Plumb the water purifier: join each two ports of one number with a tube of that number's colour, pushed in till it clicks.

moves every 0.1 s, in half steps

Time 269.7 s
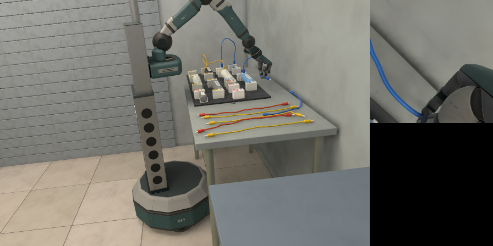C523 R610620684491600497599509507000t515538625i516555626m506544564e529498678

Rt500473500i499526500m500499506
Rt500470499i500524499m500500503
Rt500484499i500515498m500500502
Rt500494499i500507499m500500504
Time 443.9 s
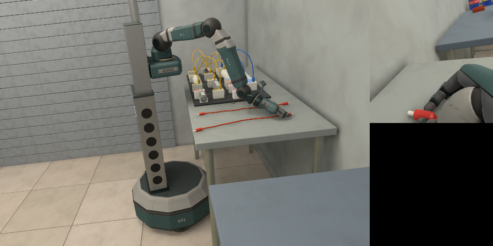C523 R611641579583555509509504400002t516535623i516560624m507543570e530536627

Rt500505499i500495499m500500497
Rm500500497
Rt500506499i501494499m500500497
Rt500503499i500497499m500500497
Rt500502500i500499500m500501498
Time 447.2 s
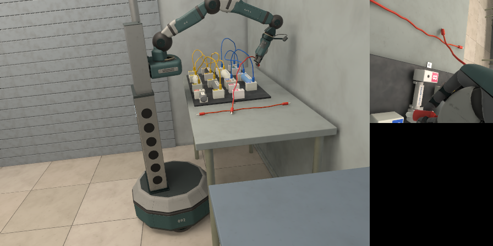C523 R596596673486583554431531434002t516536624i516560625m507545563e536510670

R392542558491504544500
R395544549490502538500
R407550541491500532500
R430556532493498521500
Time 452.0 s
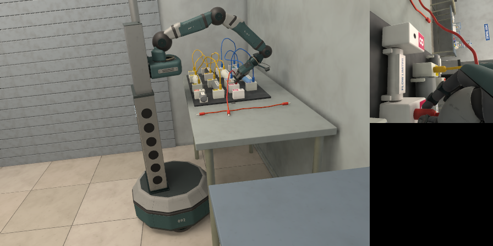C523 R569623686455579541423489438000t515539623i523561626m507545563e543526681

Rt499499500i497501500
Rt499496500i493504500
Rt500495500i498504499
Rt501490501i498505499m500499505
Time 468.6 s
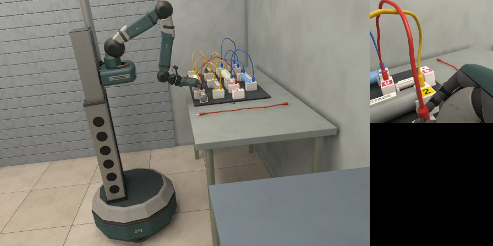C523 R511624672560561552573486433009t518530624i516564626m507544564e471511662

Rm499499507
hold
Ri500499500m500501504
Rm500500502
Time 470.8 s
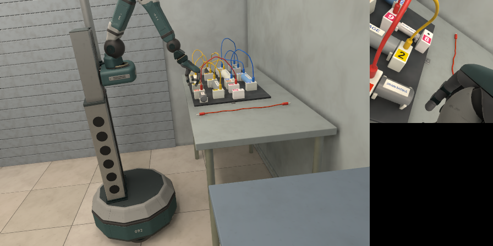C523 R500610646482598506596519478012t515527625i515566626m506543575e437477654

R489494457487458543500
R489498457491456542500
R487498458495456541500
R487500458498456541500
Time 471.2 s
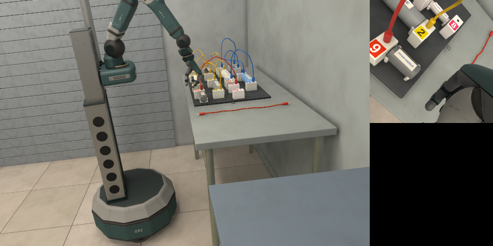C523 R496609637455589490589546505012t515527625i515566626m506543575e440480651

R487502456502454540500
R485504456508454539500
R485504456512454539500
R485504458516454536500
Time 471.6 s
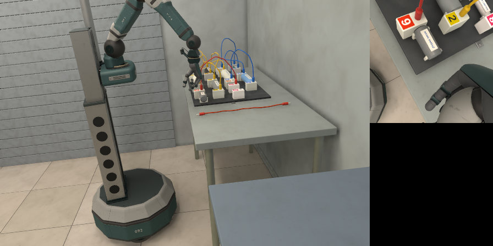C523 R493609627438575478567566535012t515527625i515566626m506543575e448486645

R485504458520454535500
R483504460524456535500
R483506460527458532500
R483506458533458529500
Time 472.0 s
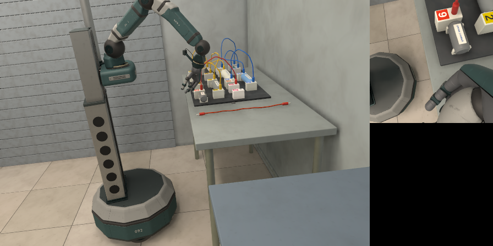C523 R489610618430565469536569563012t515527625i515566626m506543575e456496638

R483508458537460528500
R483508458539462526500
R485510458542466524500
R485514456546468521500
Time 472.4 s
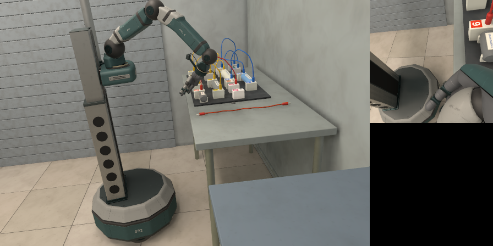C523 R485611609427561469505550586012t515527625i515566626m506543575e462508630

R483518458548470519500
R483520456551474516500
R485522458553476514500
R488522463548482510500
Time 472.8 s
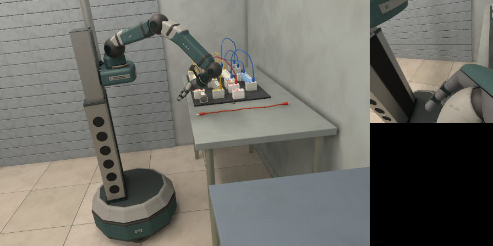C523 R481616599426563478484515598012t515527625i515566626m506543575e466525620

R489518471540488508500
R494510485523494504500
hold
hold
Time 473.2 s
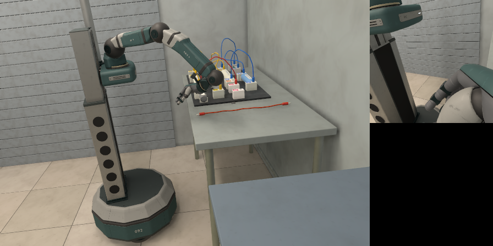C523 R480618597425564484480501598012t515527625i515566626m506543575e467535616

hold
hold
hold
R500500502500500500500
hold
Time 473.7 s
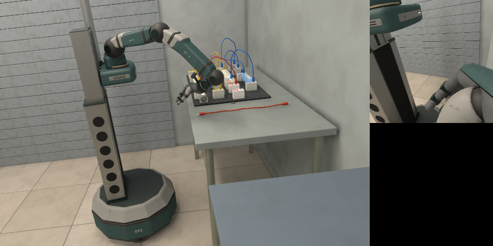C523 R480618597425564484480501598012t515527625i515566626m506543575e467534616

hold
hold
B504500500
B516500500
R502500502 B532500500
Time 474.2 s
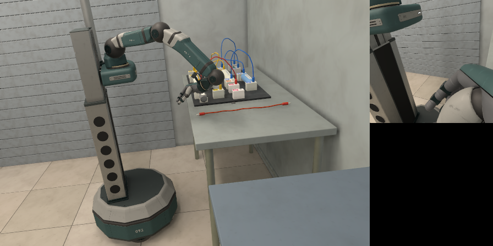C523 R482617597425564484480501598012t515527625i515566626m506543575e469534617

B546500500
B555500500
B557500500
B552500500
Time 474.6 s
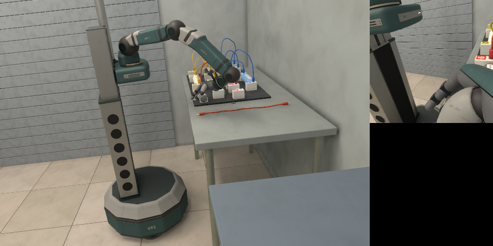C523 R503618602425564484480501598012t515527625i515566626m506543575e489534622

B542500500
B527500500
B511500500
hold
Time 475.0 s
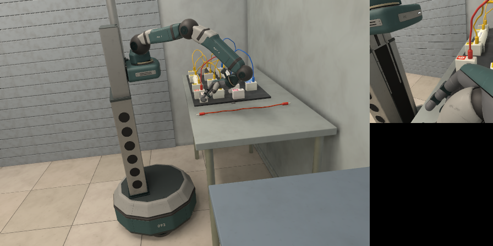C523 R515618605425564484480501598012t515527625i515566626m506543575e501534625

hold
hold
hold
hold
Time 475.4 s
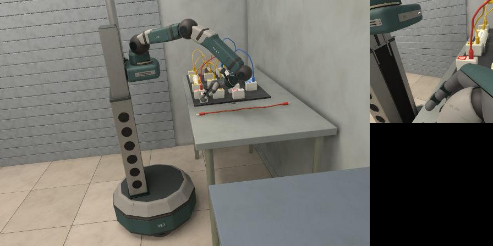C523 R515618605425564484480501598012t515527625i515566626m506543575e501534625

hold
hold
R500520500
R500540498
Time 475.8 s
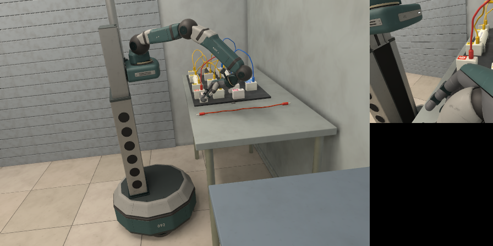C523 R515619605425564484480501598012t515527625i515566626m506543575e501535625

R500554498
R500556500
R500556500
R500550500
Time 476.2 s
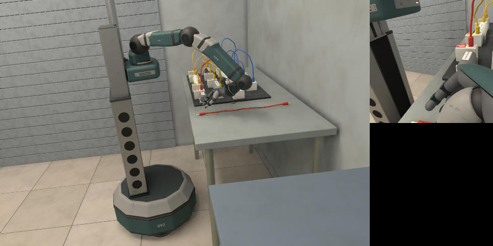C523 R515630605425564484480501598012t515527625i515566626m506543575e502545624

R500530500
hold
R500500500
hold
hold
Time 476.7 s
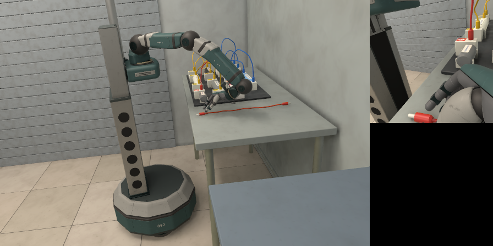C523 R515634605425564484480501598012t515527625i515566626m506543575e502549623

hold
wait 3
R487506510
R477516518
R479522518
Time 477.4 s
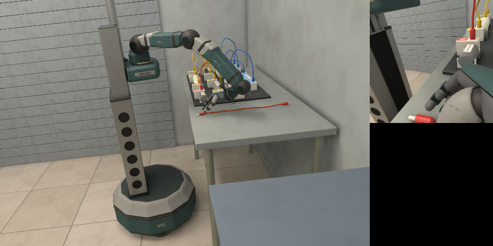C523 R512635606425564484480501598012t515527625i515566626m506543575e502546624

R487526510
R495526505
R498522502
R500514500500500500500
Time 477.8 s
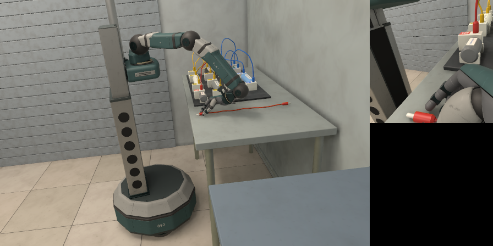C523 R511640608425564484479501598012t515527625i515566626m506543575e503549624

hold
hold
Rt500502500i500499500
Rt500506499i500495499m500500499
R500502500m500500497
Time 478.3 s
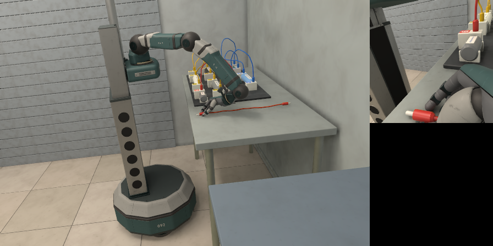C523 R511641608425564484479501598010t516529624i515565625m506543574e503550624

Ri500495499
R500502500t500498501i500501501m500500501
Rt499502501i500498501
Ri500497501
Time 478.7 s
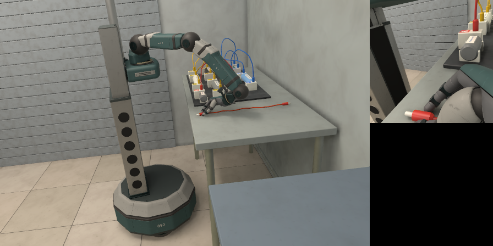C523 R511641608425564484479501598005t516532624i516561625m507543574e503550624

Rt499505500i500495500
Rt499503499i500498499
Rt500506498i501494498m500500499
Rt500510497i501491497m500500497
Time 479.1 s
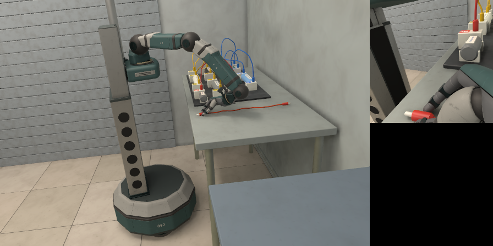C523 R511641608425564484479501598003t516533625i516560626m507543574e503550624

Rt500512496i502489496
Rm500500497
Rm500500497
Rm500500497
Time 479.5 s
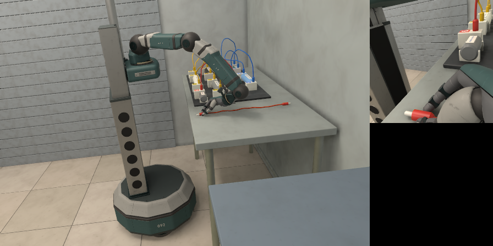C523 R511641608425564484480501598002t516534624i516559625m507544569e503550624

hold
Rm500500497
hold
Rm500500497
hold
R498498500t500513496i502488496m500500497
R500480502t500515495i502486495m500501498
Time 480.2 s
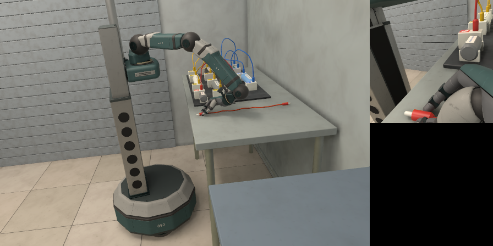C523 R511641608425564484479501598002t516534624i516559625m507544565e503550624

R503456504500498498500t500513496i501488496m500501498
R515426518495496497500t501509498i501492498m500501499
R527404532489492494500t501507498i501493498
R538390545485490492500t501508498i501492498
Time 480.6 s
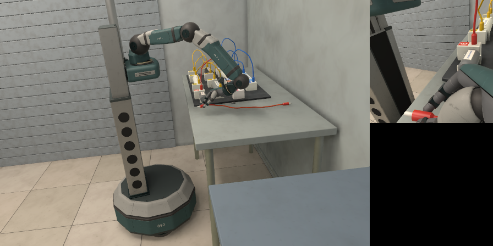C523 R514628611427565479476505597003t515534624i516559626m507545563e503536628

R538386549484490490500t501509497i501490497
R540386548484490488500t502511496i502489496
R541386550484490488500t502513496i502488496
R543388554483492484500t502514495i502486495
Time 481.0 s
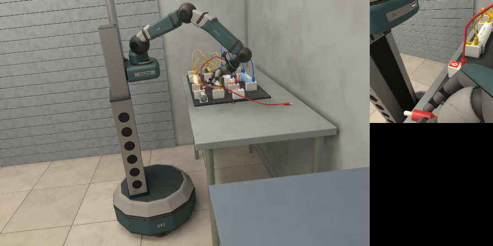C523 R522605621435567466470519594002t516534624i516559625m507545563e501514640

R547392555479494481500t502513496i502488496
R550396561475498474500t501508498i501493498
R553402564472502466500t501509497i501491497
R556412568471506458500t501511497i501489497
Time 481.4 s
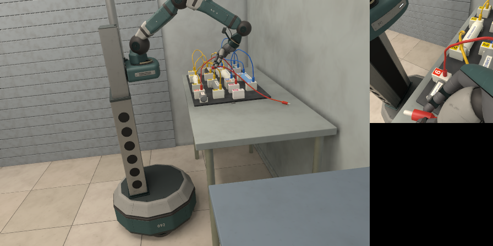C523 R533583634448571452474540588003t515534624i516559625m507545563e494497653

R558422568472510454500t502513496i502488496
R555436564476514451500t502511497i502489497
R552448560482518448500t502512496i502488495
R552456558485520446500t502514496i502486495
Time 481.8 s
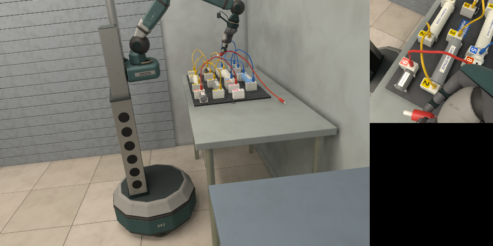C523 R546570648469576443499560580002t516535624i516559626m507545563e482485663

R550460557491520445500t502515495i502485494
R548468557495522446500
R544478562499522445500
R541496568505522444500
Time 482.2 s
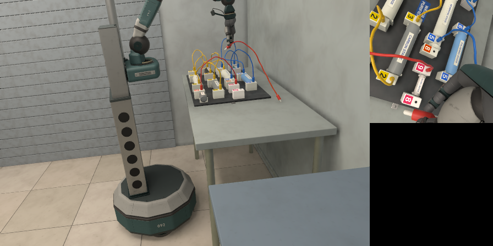C523 R556563660490582443534557575002t516535624i516558625m507545563e471477668

R538514575509520444500
R529544582514516447500
R521570590516512451500
R510590589519508456500
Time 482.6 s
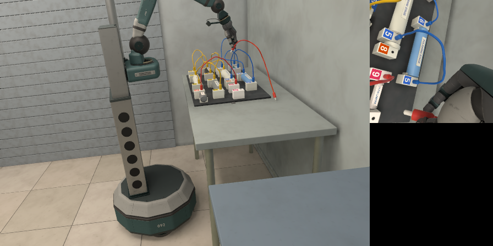C523 R564571676514585450560533573002t516535624i516558625m507545563e464474672

R504602586520506462500
R501608583521504466500
R501608583521502468500
R500606575522500470500
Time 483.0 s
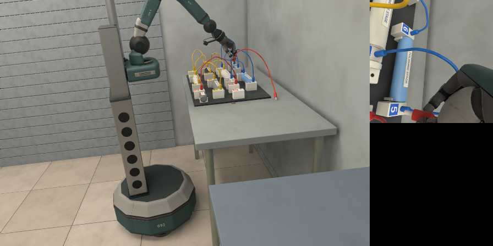C523 R566591693534586462568506573002t516535624i516558625m507545563e472478678

R498600565519500477500
R498590549512498486500
R499580535507498493500
R500570522503496495500t502513496i502488496
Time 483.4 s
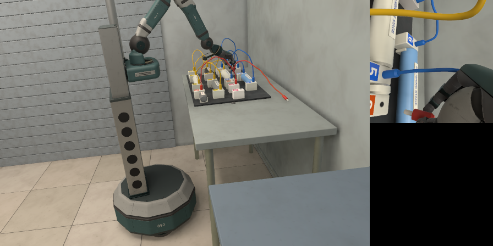C523 R566609703544585470567491574002t516535624i516558625m507545563e485488684

R498558514t502509498i501492498
R499534508t502507498i501494498
Rt499507498i501493498m500500501
Rt499508498i501492498
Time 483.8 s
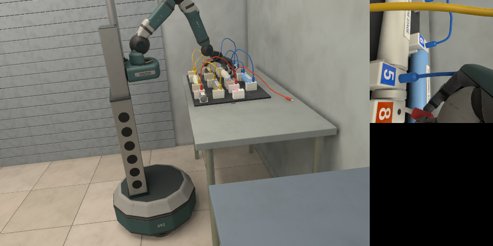C523 R567617705545584471566490575003t517534625i516559626m507545563e490493686

R498500500
hold
hold
R500500498
hold
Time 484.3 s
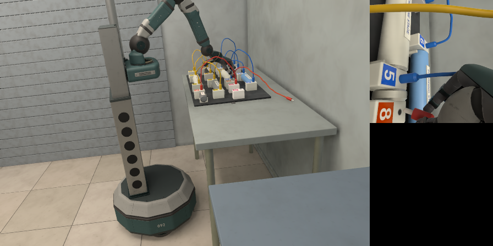C523 R566617705545584471566490575003t516534625i516559626m507545563e490493686

hold
hold
R496502501493492493500
R494504503485484484500
R490506504478478475500
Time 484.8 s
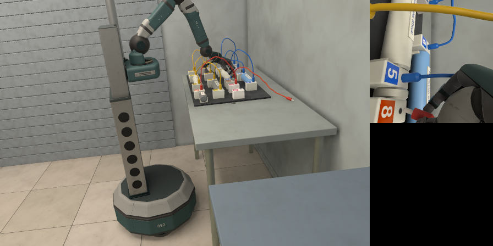C523 R566617705551580470561491578003t516534625i516559626m507545563e490494687

R491506506475476472500
R491506506475478474500
R492506503480482479500
R496504501488490488500
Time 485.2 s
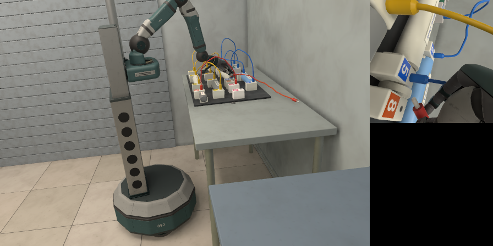C523 R565618706569565467547494588001t516535625i516559626m507545563e493498689

R498500500495496495500
Rt500504499i501496499
R500500500t499500501i500499501m499499511
Rt500490501i499507501m499499507
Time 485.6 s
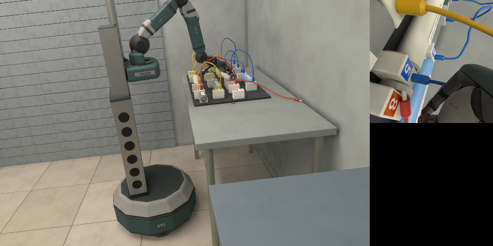C523 R565617706571562467546495589000t515540624i517553625m507544566e493498690

Rt500486501i499514501
Ri499513500m500500502
Rm500500503
hold
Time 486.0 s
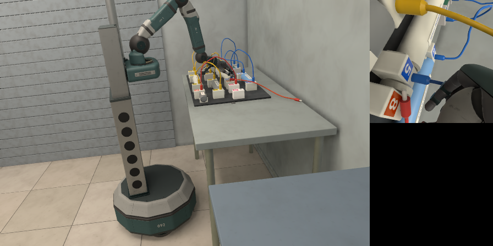C523 R565618706571562467546495589013t515527625i516566625m506544573e493498689

hold
Rm500500501
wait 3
R500498500
R494486501
R490468504500498500500
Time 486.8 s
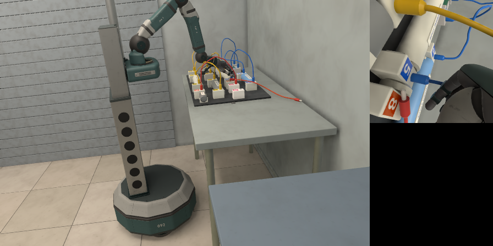C523 R564617707571562467546495589014t515526625i516567625m506544574e493497689

R489442506
R490422504
R494420503
R496436501
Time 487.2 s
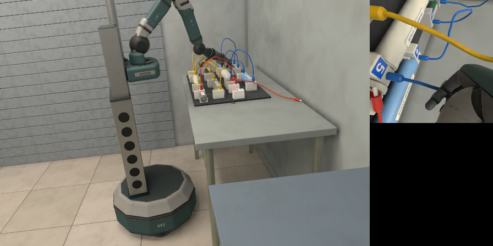C523 R562603707571562468545495589014t515526625i516567625m506544574e482487687

R498464500
R500486500500500500500
hold
hold
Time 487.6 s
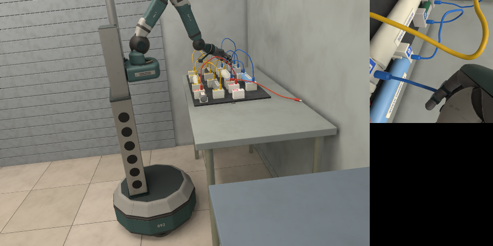C523 R562598708571562468545495589014t515526625i516567625m506544574e479484685

R497468496
R493432495
R491406493
R489398492
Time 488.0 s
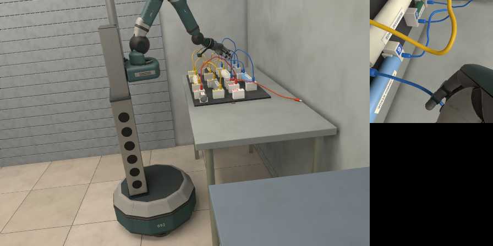C523 R561587707571562468545495589014t515526625i516567625m506544574e469477682

R492396489500502500500
R497396482500504502500
R509408458500510502500
R527428429501518504500
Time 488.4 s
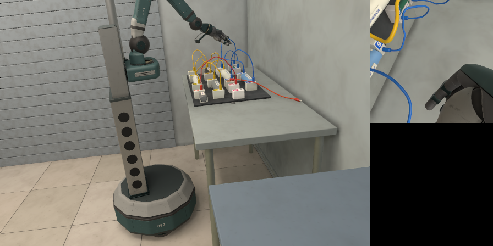C523 R560566703570563466547495588014t515526625i516567625m506544574e452470676

R545460402501524506500
R556484386501528508500
R561500377501528508500
R563504374501528508500
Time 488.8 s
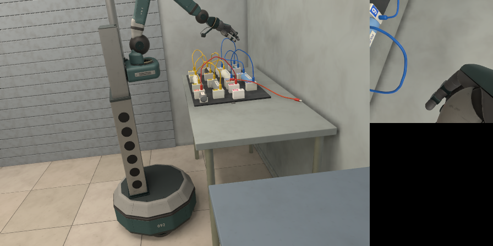C523 R570561681559567455563497578014t515526625i516567625m506544574e454470672

R563512374501526506500
R563522378501526506500
R563538389501522506500
R563550399501520504500
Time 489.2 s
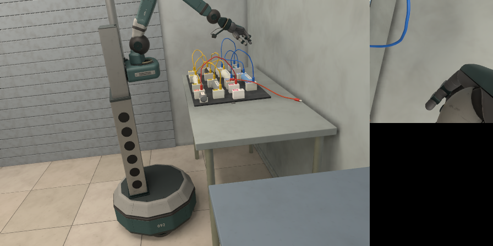C523 R583565658547570446575500566014t515526625i516567625m506544574e466475668

R561564411500516502500
R558576422500514502500
R555586436500510502500
R550590447500508500500
